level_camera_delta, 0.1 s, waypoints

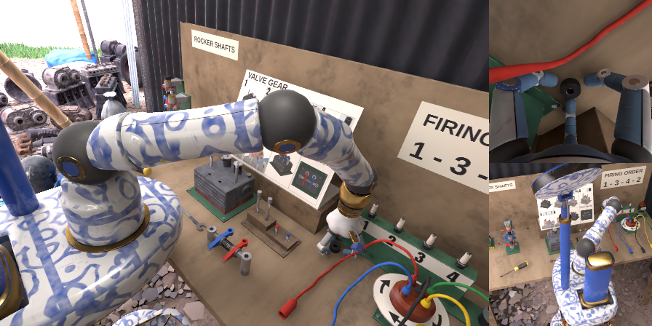R 302 609 517, 0 100 0, -87 0 49, 43, tips 0 -30 133, 26 15 132, -25 15 133. Base. Camera 609, 4 54 84, 100 -7 0

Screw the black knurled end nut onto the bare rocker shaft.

R500501500500500500490t500506500i496498500m504497500 B501499500
